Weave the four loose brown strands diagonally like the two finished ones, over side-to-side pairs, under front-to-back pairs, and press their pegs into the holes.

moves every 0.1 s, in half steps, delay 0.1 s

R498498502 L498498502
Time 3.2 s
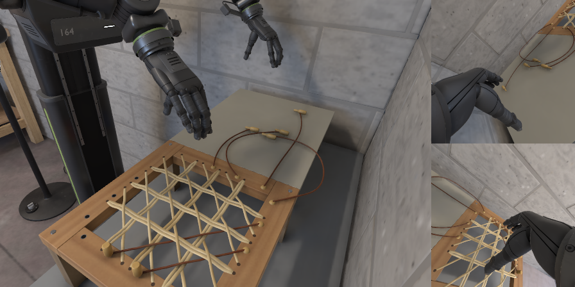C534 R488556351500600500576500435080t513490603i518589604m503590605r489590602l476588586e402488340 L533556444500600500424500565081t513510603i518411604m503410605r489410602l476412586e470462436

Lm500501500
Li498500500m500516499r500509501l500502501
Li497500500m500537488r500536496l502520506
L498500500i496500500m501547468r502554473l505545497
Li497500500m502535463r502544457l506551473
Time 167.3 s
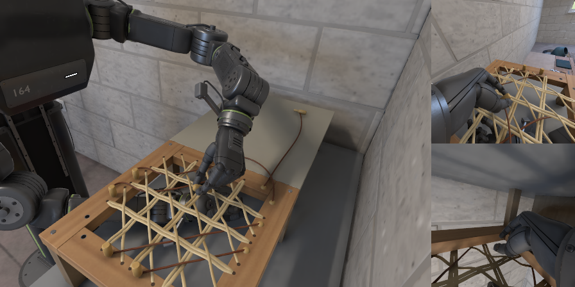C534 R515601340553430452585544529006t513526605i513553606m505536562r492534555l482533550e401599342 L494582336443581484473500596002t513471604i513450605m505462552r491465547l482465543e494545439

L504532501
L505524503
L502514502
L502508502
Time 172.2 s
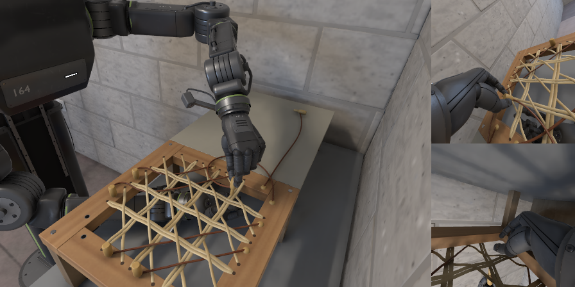C534 R514601342556430455583549527006t513526605i513553606m505536562r492534555l482533550e400600343 L511580341500598478467521592002t513471604i514450605m505462552r491464547l482465543e496531445

L550500517467496528500
L546506516469494528500
L534532506474494523500
L515558495482496515500
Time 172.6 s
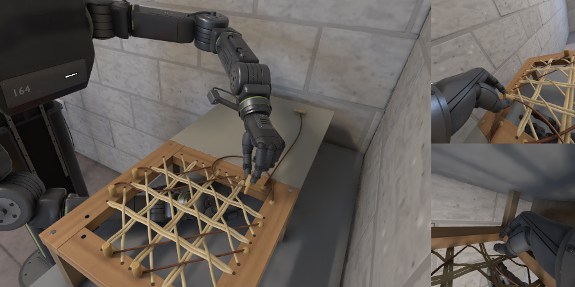C534 R514601342556430455583549526006t513526605i513553606m505536562r492534555l482533550e400600343 L519580343485591461461531587002t513471604i514450605m505462552r491464547l482465543e496538451

L497568484489498508500
L486558480
R496498501 L487536484
L490516492
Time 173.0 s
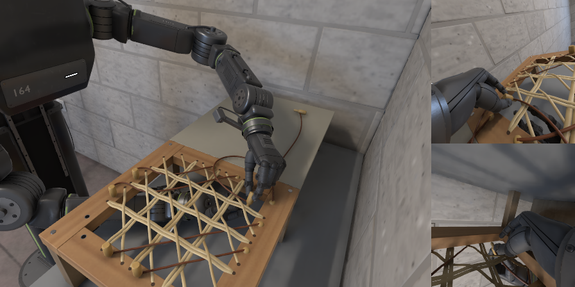C534 R514601342556430455583549526006t513526605i513553606m505536562r492534555l482533550e400600343 L519590340481587455458534584002t513471604i514450605m505462552r491464547l482465543e494548449

hold
hold
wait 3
R501494492500500498500
R505490483499502496500
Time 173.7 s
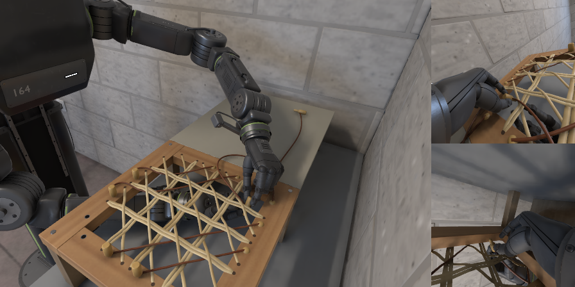C534 R514601342556430455583549526006t513526605i513553606m505536562r492534555l482533550e399600343 L519592340481587455458534584002t513471604i514450605m505462552r491464547l482465543e494549448

R508488478
R506486479499500494500
R503490485
hold
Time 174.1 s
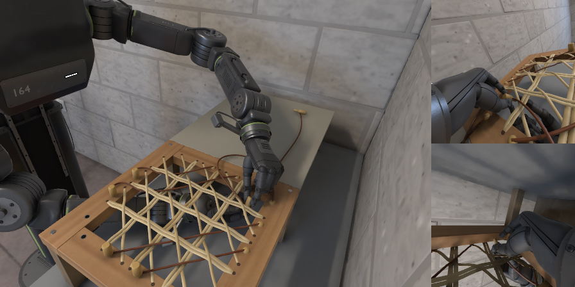C534 R515599339554429455584548526006t513526605i513553606m505536562r492534555l482533550e401599341 L519592340481587455458534584002t513471604i514450605m505462552r491464547l482465543e494549448

hold
hold
R500498498
R501498496t500505500i500496500
